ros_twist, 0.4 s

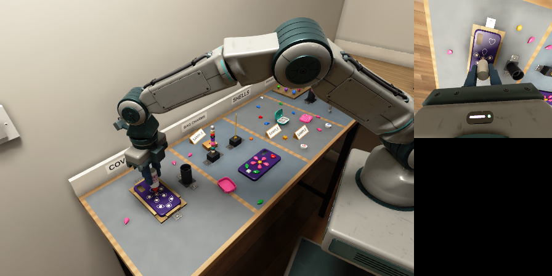R 619 311 90, 0 1 -100, 5 -100 -1, 25. Base. Camera 205 657 611, 44 -66 -61, -85 -53 -4

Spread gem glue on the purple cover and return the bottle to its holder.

twist: {linear: {x: 0.051, y: -0.013, z: 0.007}, angular: {x: 0.00, y: 0.00, z: 0.00}}
gripper: {position: 0.024}
cmd_vel: {linear: {x: 0.000, y: 0.000}, angular: {z: 0.000}}
